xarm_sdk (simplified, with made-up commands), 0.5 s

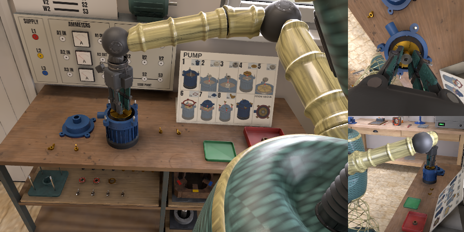R 709 115 162, 0 0 -100, 44 -90 0, 24. Base. Camera -17 257 693, 71 -35 -62, -38 -92 7
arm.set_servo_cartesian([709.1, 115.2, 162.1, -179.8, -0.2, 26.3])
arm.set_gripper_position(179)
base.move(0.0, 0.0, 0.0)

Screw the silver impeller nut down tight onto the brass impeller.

arm.set_servo_cartesian([709.3, 115.0, 163.9, -179.8, -0.2, 24.3])
arm.set_gripper_position(332)
